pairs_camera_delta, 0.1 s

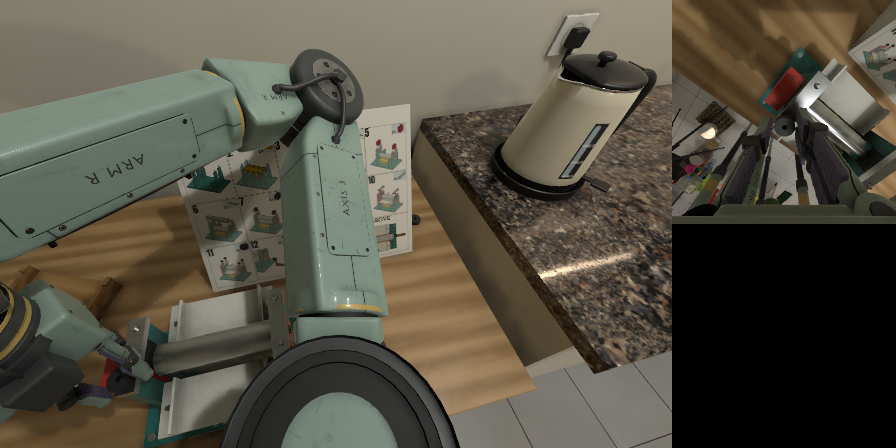R -246 170 320, -1 61 79, 61 -62 49, 30. Base. Head 2 52. Camera 1340, 0 -62 -79

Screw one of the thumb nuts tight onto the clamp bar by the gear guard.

rotation rx=+0.0 ry=-16.6 rz=-22.0 | base forward=+0 left=+0 turn_left=+0.0
